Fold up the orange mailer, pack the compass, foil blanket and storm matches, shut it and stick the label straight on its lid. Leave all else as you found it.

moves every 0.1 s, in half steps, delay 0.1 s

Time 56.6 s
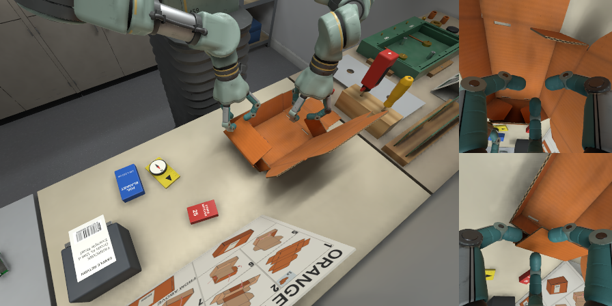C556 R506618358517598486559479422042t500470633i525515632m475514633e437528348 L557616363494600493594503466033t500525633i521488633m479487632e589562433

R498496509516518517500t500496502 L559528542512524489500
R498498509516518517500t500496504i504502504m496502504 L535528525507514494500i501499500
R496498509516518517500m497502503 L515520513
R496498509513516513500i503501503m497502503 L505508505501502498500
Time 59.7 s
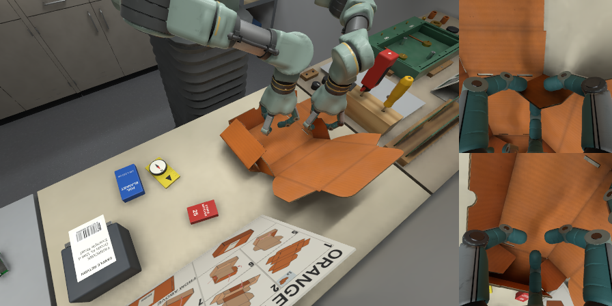C556 R533628358500600500546500411026t500478631i518510631m482510631e468541354 L570630363500600500590500457025t500521633i517490633m482489633e588567432

R499576502t500499501 Lt500501499i499501499m501501499
R499562502 Lt500497498i494504496m505503497
R499556502 Lt500498500i499500500m501501500
R496552501 Lt500497499i496502498m504502498
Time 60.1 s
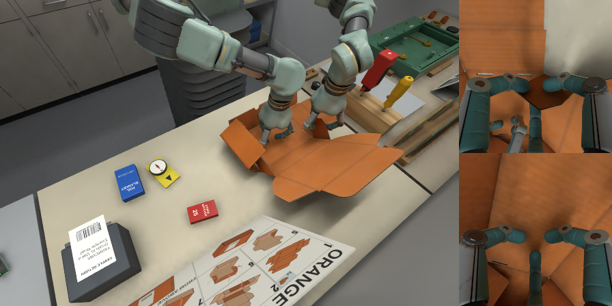C556 R533639358500600500546500411029t500477632i520511633m480511633e470547353 L569630363500600500590500457019t500519631i514492631m485491631e588567432

R496548501 Lt500494498i493504496m508504496
R497536503 Lt500500501i502499501m499499501
Ri501501502
Ri501501502m500501502 Lm494497503
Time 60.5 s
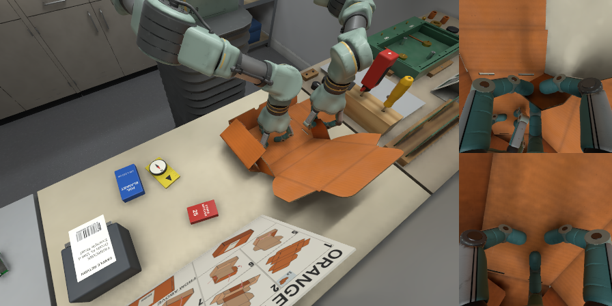C556 R533643358501600499546499411029t500478630i519511631m480511630e471551353 L569629364500600500590500457015t500517632i513493631m487492631e587567431

Rt500502501i497499500m503499500 Lm497499502
Rt500505500i493496498m507497498
Rt500508498i489494495m511494495
Rt500508499i489494495m511494495
